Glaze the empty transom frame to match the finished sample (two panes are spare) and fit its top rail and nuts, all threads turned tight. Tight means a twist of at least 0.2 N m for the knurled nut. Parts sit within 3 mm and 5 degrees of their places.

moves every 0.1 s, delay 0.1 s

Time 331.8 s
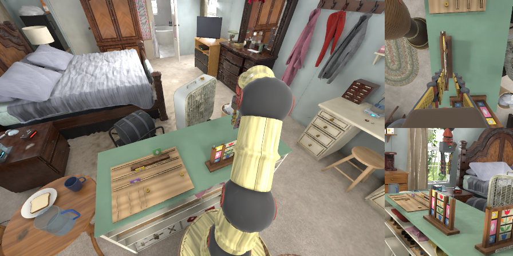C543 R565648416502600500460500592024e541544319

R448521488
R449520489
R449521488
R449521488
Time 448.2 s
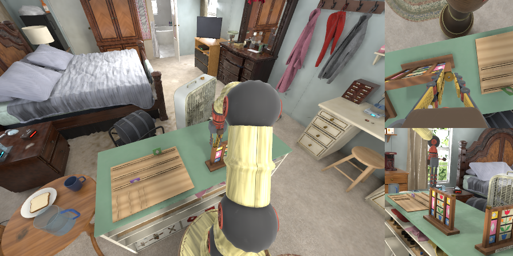C543 R537672399501600501403501475028e532542312

hold
R500498497500496500500
R500498498500477500500
R500498499500457500500
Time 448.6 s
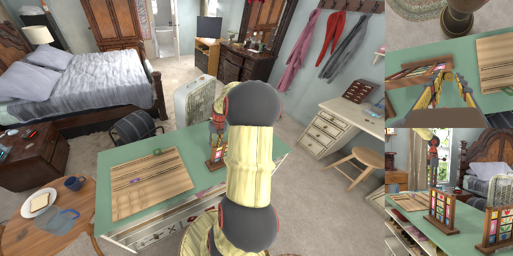C543 R537672398501600500404501473034e532542312

R500498499500447500500
R500499498500445500500
R500499498500445500500
R500498498500445501500
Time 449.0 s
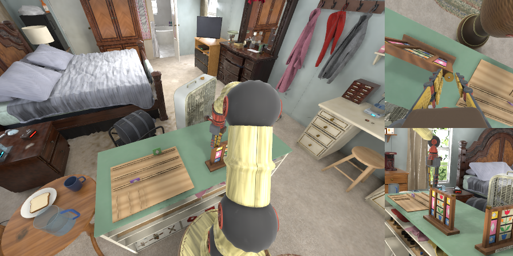C543 R538672398501600500444501417034e532542312

R500498499500445501500
R500498499501445500500
R500498499501445500500
R499498498500445500500
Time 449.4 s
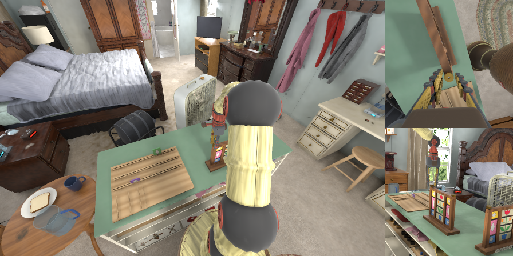C543 R538672398500600500521500402034e532542312

R500498498500445500500
R500499498500445500500
R500499498501446500500
R500498499501446500500
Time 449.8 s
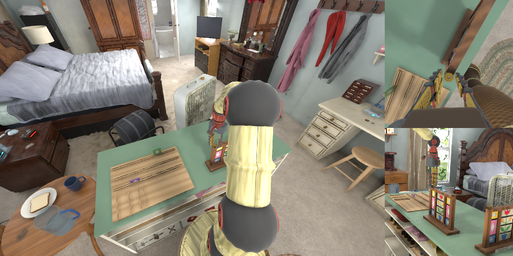C543 R538672398500600500586500448034e532542312

R500498499500445500500
R500498499500445499500
R500499498501445500500
R500498498501445500500
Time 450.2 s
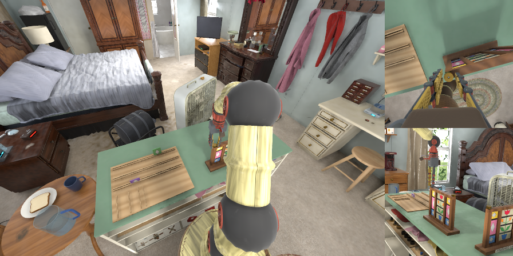C543 R538672398500600500597500526034e532542312

R500498498500445500500
R500498499500445500500
R500499499500445500500
R500498498501445500500
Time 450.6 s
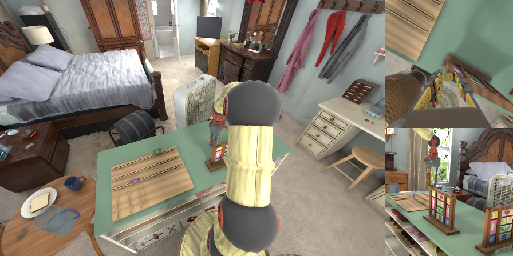C543 R538672398500600500548500588034e532542312

R499498498501445500500
R500498498501445500500
R500499498500445500500
R500498499500445500500
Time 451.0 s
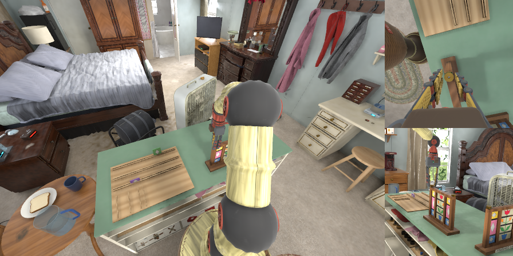C543 R538672398500600500469500595034e532542312

R500498499501445500500
R500498498501449500500
R500498498500468500500
R499498498500488500500
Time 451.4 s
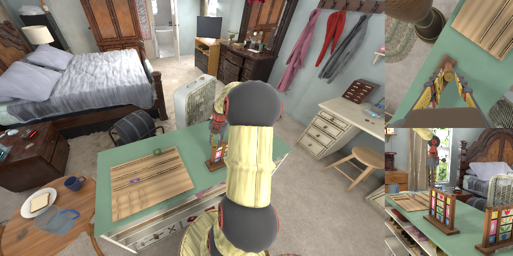C543 R538672398500600500411500545034e532542312

hold
hold
R500498499500500500466
hold
hold
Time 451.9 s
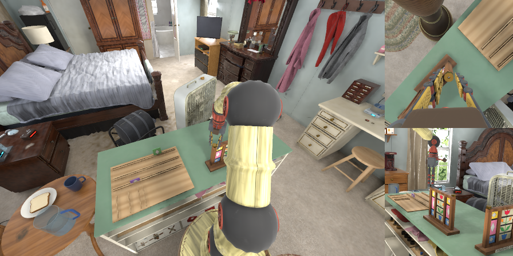C543 R537672398500600500406500535034e532542312

hold
hold
hold
hold
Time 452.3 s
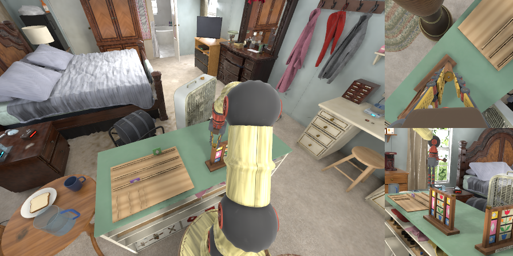C543 R537672398500600500406500535025e532542312

hold
R501498498501504500500
R501499498500523500500
R500499498500543500500
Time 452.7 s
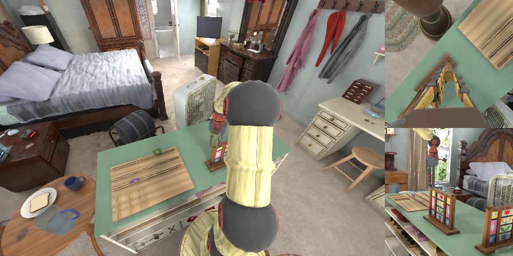C543 R538672398500600500407500537024e532542312

R500499498500553500500
R500499498500555500500
R500499498500555500500
R500499498499555500500
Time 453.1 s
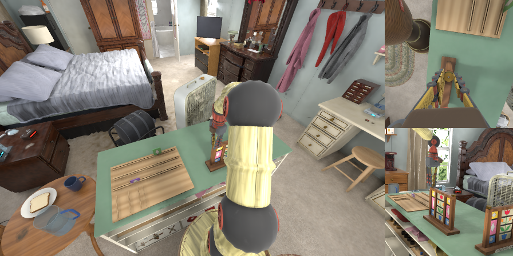C543 R537672398500600501453499588024e532542312

R500499498499555500500
R500499498500555500500
R500499498500555500500
R500499498500555500500
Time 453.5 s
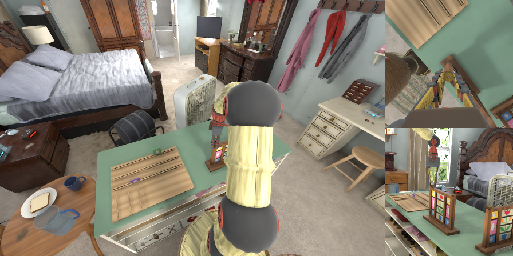C543 R538672398500600501532499595024e532542312

R500499498500555500500
R500499498500555500500
R500499499500555501500
R500499499500555501500
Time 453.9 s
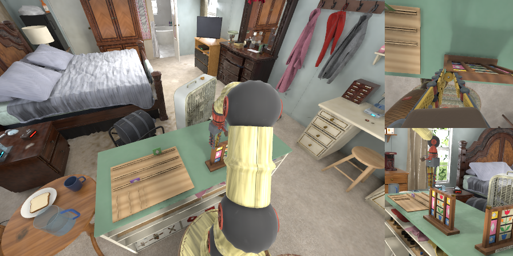C543 R538672398501600501590499543024e532542312

R500499499500556500500
R500499499500556500500
R500499499500555500500
R500499499500555500500
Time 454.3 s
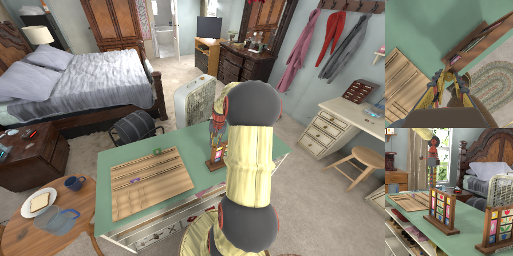C543 R538672398501600501593500463024e532542312

R500499499500555500500
R500499499500555500500
R500499499500555500500
R500499499500555500500
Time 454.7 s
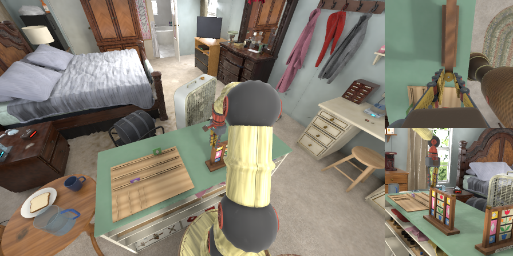C543 R538672398501600500538500407024e532542312

R501499499500555500500
R501499499500555500500
R501499499500555500500
R501499499500555500500
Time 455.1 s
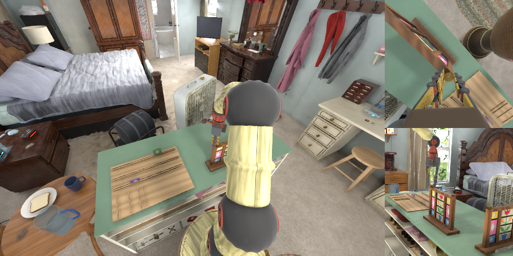C543 R538672398500600500459501409024e533542312

R501499499500555500500
R501499499500551500500
R501499498500533500500
hold
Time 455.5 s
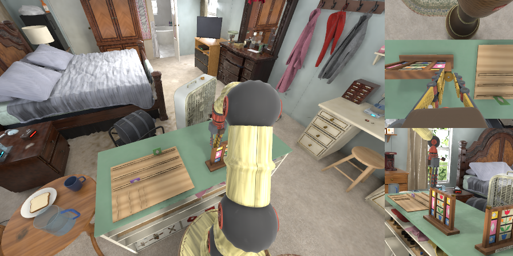C543 R538672399501600501406501465024e533542312

hold
hold
R501499498500500500510
hold
hold
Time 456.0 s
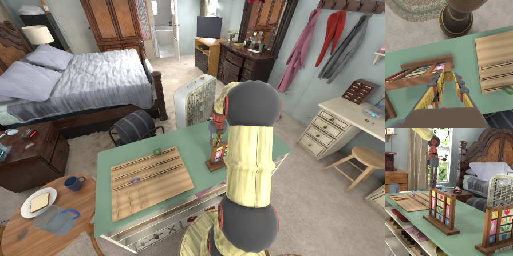C543 R538672398501600501403501476024e533542312

hold
hold
hold
R499498499500488500500
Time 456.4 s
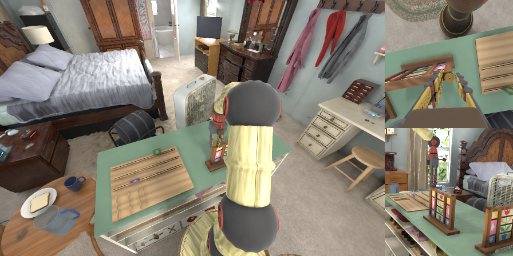C543 R538673398500600501403501476034e532542312

R499498499500467500500
R500498498500452500500
R500498498500447500500
R500498498501446500500
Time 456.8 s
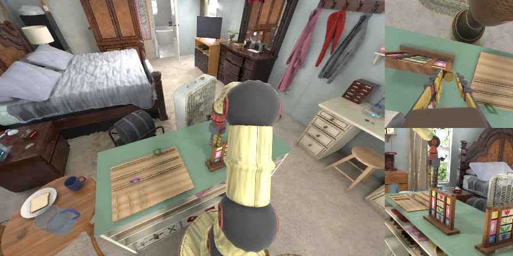C543 R538672398501600500427501432034e532542312

R500498499501446500500
R500498498500446500500
R500498498500447500500
R500499499500447500500
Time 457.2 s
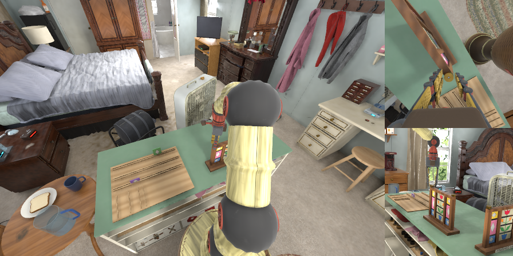C543 R537672398501600501498501400034e532542312

R500499499500446500500
R500498498500446500500
R500498498500447500500
R500498498501447500500
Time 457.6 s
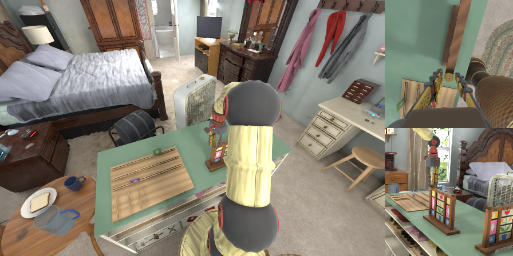C543 R537672398500600500569500428034e532542312

R500499499501446500500
R500498498500446500500
R500498498500447500500
R500498499500447500500
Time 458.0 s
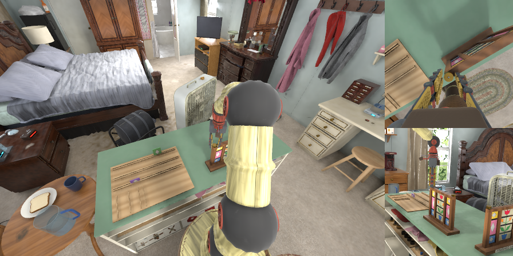C543 R538672398500600500600500498034e532542312

R500499499501447500500
R500499499501446500500
R500498498500446499500
R500498498500447499500
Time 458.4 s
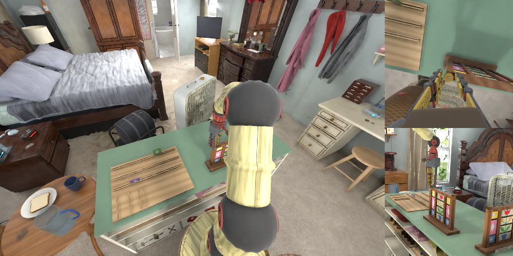C543 R538673398500600500572500570034e532542312

R499498498501447500500
R499499498501446500500
R500498498500446500500
R500498499500447500500
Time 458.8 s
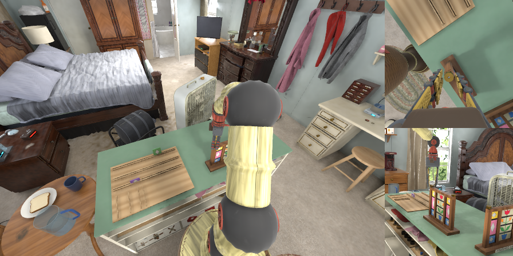C543 R537672398501600501501499600034e532542312

R500498499500447500500
R500499499500446500500
R500498498501446500500
R500498498501458500500
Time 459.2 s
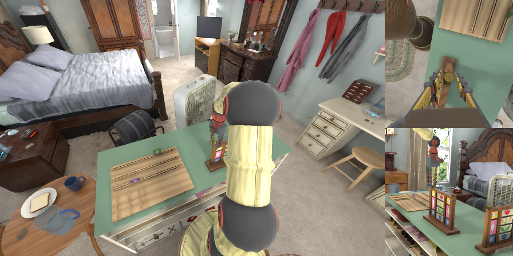C543 R538673398500600500430500571034e532542312

R500498498500480500500
R500498498500495500500
hold
hold
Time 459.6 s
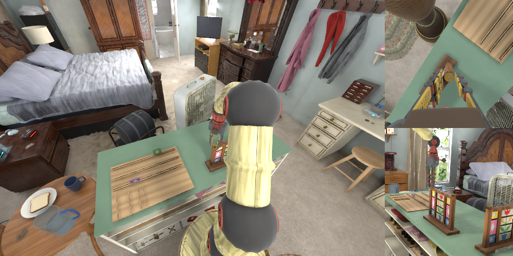C543 R538672398500600500413500549034e532542312

R499499499500500500466
hold
hold
R500498498
hold
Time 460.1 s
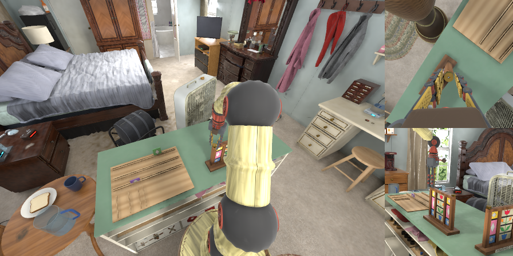C543 R537673398500600500413500549029e532542312

hold
hold
hold
R500498498500512500500
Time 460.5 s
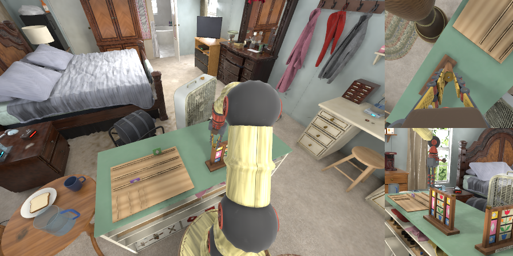C543 R537673398500600500413500549024e532542312

R500498498500534500500
R500498498500549500500
R500498498500554500500
R500498498500554500500
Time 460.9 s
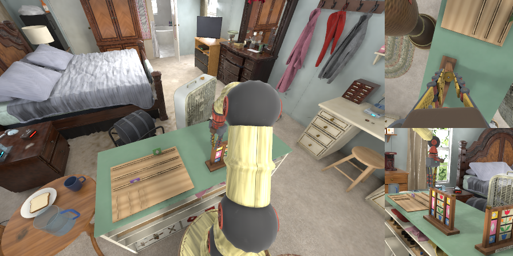C543 R537673398500600501440500580024e532542312

R500498498500555500500
R500498498500555500500
R500498498500554500500
R500498498500554500500
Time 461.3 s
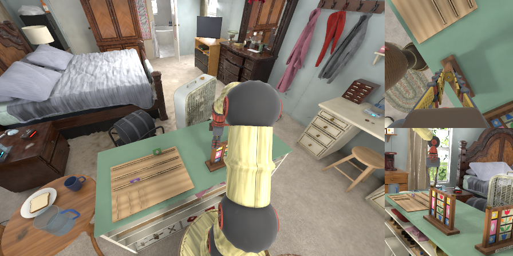C543 R538673398501600501516499599024e532542312

R500498498500555501500
R499498498500555501500
R499498498500555500500
R499498499499554500500
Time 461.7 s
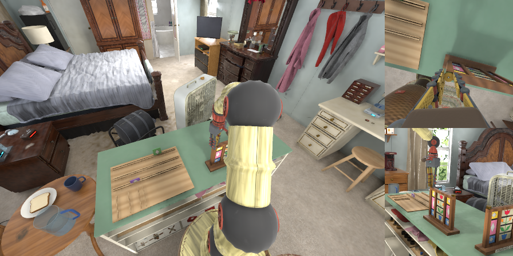C543 R538673398501600501582499557024e532542312

R499498499500554501500
R500498499500555501500
R500498499500555500500
R500498500500543500500
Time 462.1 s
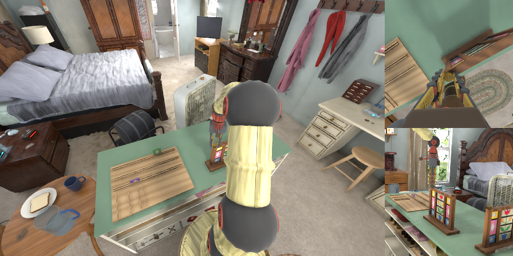C543 R537673398500600500598500481025e532542312

R501498500501522500500
R501498500501507500500
hold
hold
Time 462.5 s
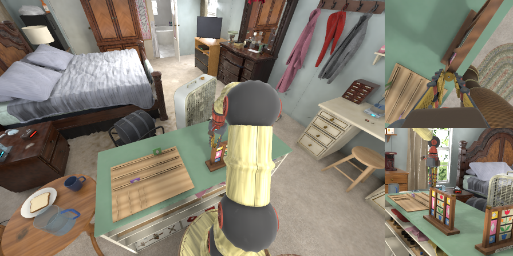C543 R538673398500600500584500446024e532542313

R501498500501518500500
R501498500501533500500
R501498500501526500500
hold
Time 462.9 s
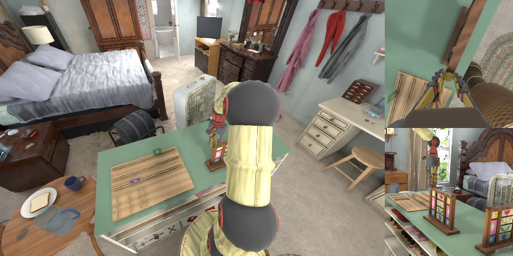C543 R537673398500600500570500428025e533542312

R501498499
R500498499500500500500
hold
hold
R500498499500517500500
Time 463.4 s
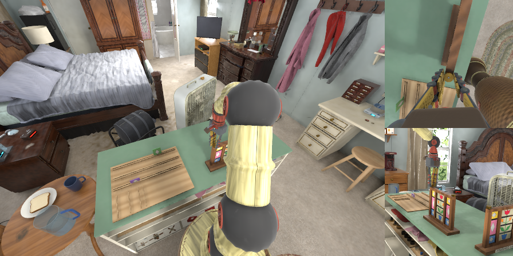C543 R538673398500600500563500422024e532542312

R500498499500532500500
R500498499501525500500
R500498499501510500500
hold
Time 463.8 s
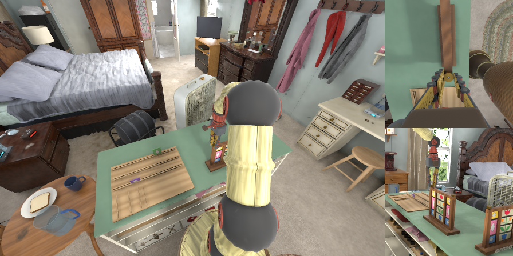C543 R538673398500600500538500407025e532542312

hold
R500498499500517500500
R500498499500532500500
R500498499500525500500
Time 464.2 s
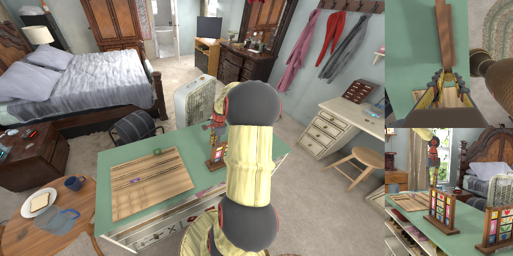C543 R537673398500600500528500404025e532542312

R501498499
R501498499501502499500
hold
hold
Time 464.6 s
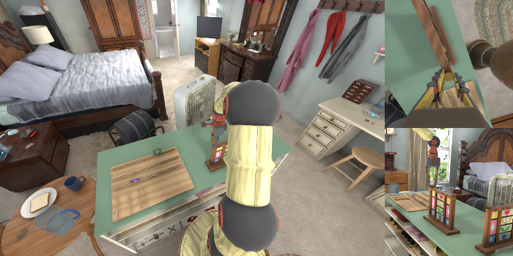C543 R537673398500600500506500400024e533542312

R501498499500518500500
R501498499500532500500
R502498498500526500500
hold
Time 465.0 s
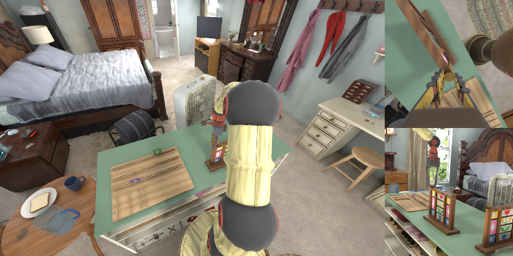C543 R538673398500600500484500401025e533542312

R500498499
hold
R500498499501501499512
hold
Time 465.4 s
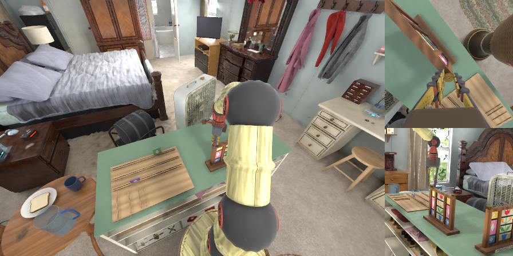C543 R538673398500600500475500403024e532542312

hold
hold
hold
hold
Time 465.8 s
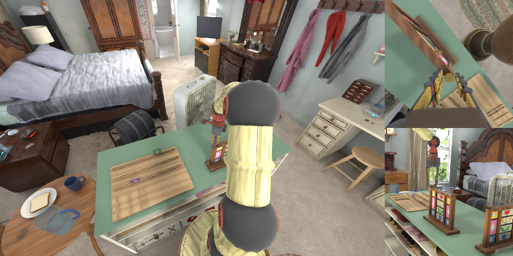C543 R538673398501600501475501403036e532542312

hold
hold
hold
R500489499500500500524
R500479497
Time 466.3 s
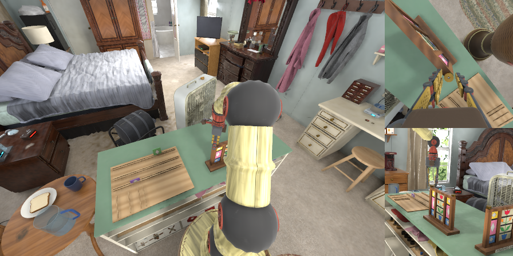C543 R538673398501600501475501403036e532542312

R499467492
R499462483
R499465472
R499472462
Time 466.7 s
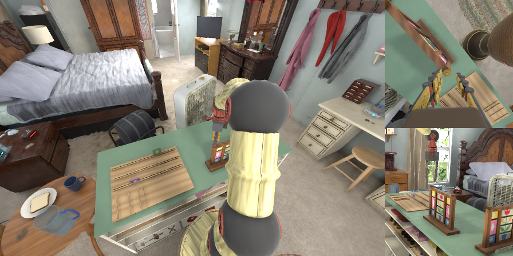C543 R537661395501600501475501403042e532538303

R499477458
R499479460
R500483467499499501500
R500488476
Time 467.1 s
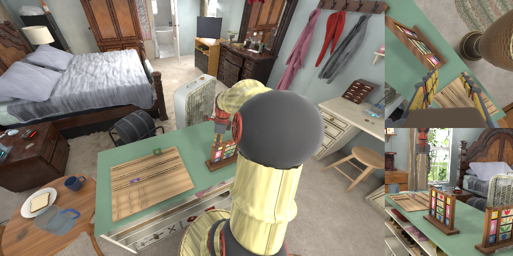C543 R537651380501600502475502403060e531534285

R500493487
hold
hold
hold
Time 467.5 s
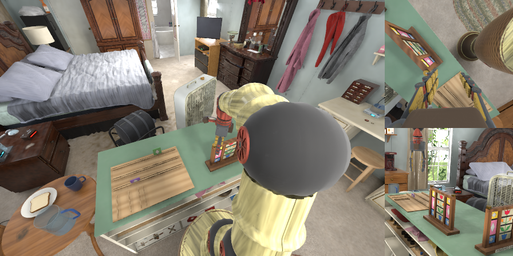C543 R537647374500600501475501403060e530533279

hold
hold
R501498498
hold
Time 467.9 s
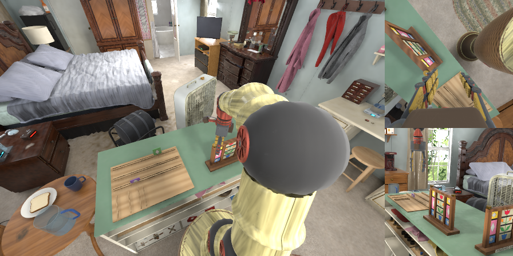C543 R537648374500600501475501403060e530533279

hold
hold
hold
hold
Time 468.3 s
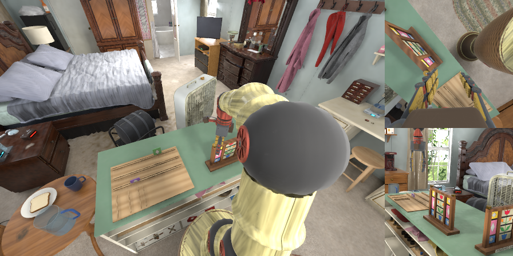C543 R537648374500600501475501403060e530533279

hold
hold
hold
hold
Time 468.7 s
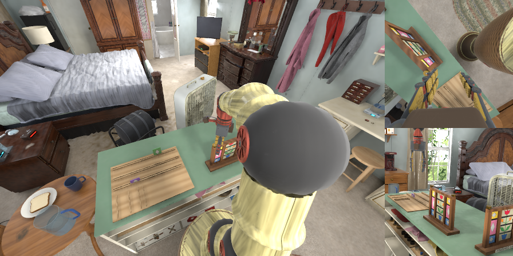C543 R537648374500600501475501403060e530533279

done
